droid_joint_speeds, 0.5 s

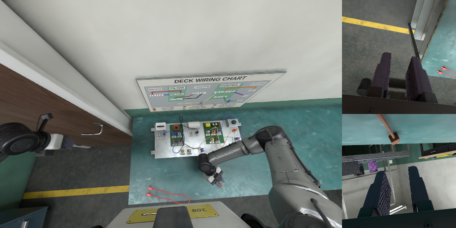R joints 47 37 -128 112 75 -89 54, 69 -279 75, -65 -54 -53, 64 -77 0, 28. L joints 57 97 -75 132 81 -74 36, 300 450 338, 0 0 -100, 0 -100 0, 24. Torso joints 608. Base. Head -4 69. Camera 216 -3 851, 36 -2 -93, -6 -100 0

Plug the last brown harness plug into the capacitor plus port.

[-0.15, 0.08, 0.08, -0.07, -0.12, 0.00, -0.06, 0.70, 0.00, 0.00, 0.00, 0.00, 0.00, 0.00, 0.00, 0.74, 0.000, 0.000, 0.000, 0.000, 0.00, 0.00]
